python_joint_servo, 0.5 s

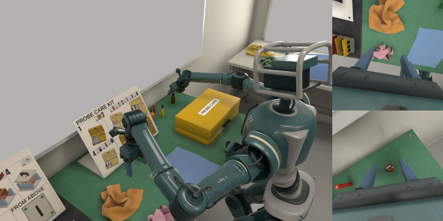R joints 84 27 -89 47 -120 57 -132, 742 -311 888, 58 -20 -79, -32 -95 1, 59. L joints 128 80 -106 101 -79 110 -157, 380 441 1048, 1 1 -100, 0 -100 -1, 69. Torso joints 331. Base. Camera -109 932 1753, 49 -67 -56, -81 -59 0
right.servo_j([1.471, 0.471, -1.558, 0.816, -2.092, 0.998, -2.308])
right.gripper.move(0.059)
left.servo_j([2.241, 1.389, -1.844, 1.771, -1.384, 1.916, -2.740])
left.gripper.move(0.069)
torso.move(0.331)
base.move(0.000, 0.000, 0.000)

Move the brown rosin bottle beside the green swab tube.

right.servo_j([1.428, 0.444, -1.565, 0.760, -2.099, 0.945, -2.312])
right.gripper.move(0.056)
